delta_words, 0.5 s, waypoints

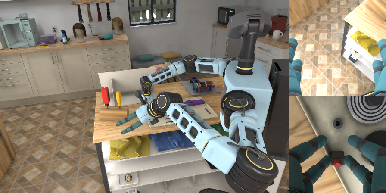R -20 756 1252, 3 99 13, 98 0 -22, 29, tips 19 -23 131, 19 22 131, -19 17 133, -19 -17 133. L -77 477 719, -63 61 49, 61 0 79, 112, tips 19 66 131, 19 -66 131, -19 -66 131, -19 66 131. Base. Camera 793, -3 46 89, 100 6 0

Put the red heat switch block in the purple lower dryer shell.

R right 1 up 31 tipaway 0 open 1t500500500i500500500m500489497r500511497 L right 0t500500500r500500500 B500500500
